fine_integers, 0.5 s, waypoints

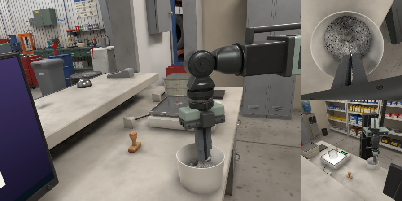R 626 -156 97, 1 9 -100, -99 15 0, 6. Camera 939 319 450, -32 -90 -30, -93 36 -9
62611,-15580,9656,-19997,23366,869,640

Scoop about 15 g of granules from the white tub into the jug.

62811,-14270,11027,-21965,25688,-3700,0
